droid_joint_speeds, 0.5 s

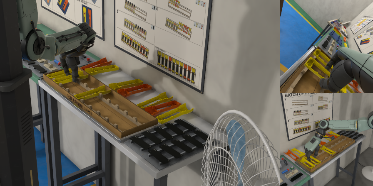R joints 5 -3 86 35 -64 -76, 504 74 28, 11 -4 -99, 52 85 3, 16, tips 20 32 149, 20 82 150, 8 54 76, -13 52 67. Torso joints 829. Base. Camera -1048 -807 870, 83 31 -46, 36 -93 2

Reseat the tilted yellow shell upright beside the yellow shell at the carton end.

[0.00, 0.00, 0.02, 0.00, -0.01, 0.01, 0.81, 0.000, -0.011, 0.001, 0.000, 0.011, 0.001, 0.000, 0.000, 0.000, 0.000, 0.000, 0.000, 0.000, 0.000, 0.000, 0.000]
